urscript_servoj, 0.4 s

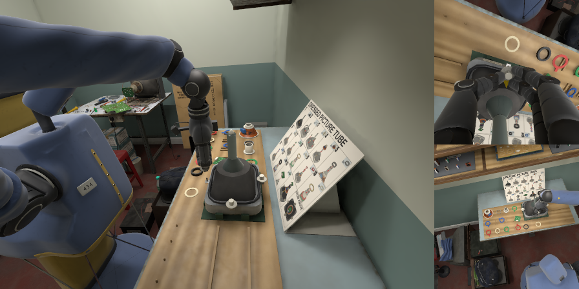R joints 142 24 -112 111 -67 46 72, 617 -15 149, -4 9 -100, -29 95 10, 8, tips 0 -14 176, 15 19 179, -15 15 178. Torso joints 330. Base. Camera 778 -560 522, -18 86 -48, 98 16 -8
servoj([2.4765, 0.4250, -1.9609, 1.9439, -1.1722, 0.8044, 1.2499])
rq_move(242)
set_thumb([0.000, -0.014, 0.176])
set_index([0.015, 0.019, 0.179])
set_middle([-0.015, 0.015, 0.178])
set_torso([0.330])
set_base([0.000, 0.000, 0.0000])

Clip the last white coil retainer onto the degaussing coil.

servoj([2.4590, 0.4159, -1.9497, 1.9416, -1.1589, 0.7874, 1.2707])
rq_move(255)
set_thumb([0.000, -0.007, 0.173])
set_index([0.015, 0.010, 0.176])
set_middle([-0.015, 0.008, 0.175])
set_torso([0.331])
set_base([0.000, 0.000, 0.0005])
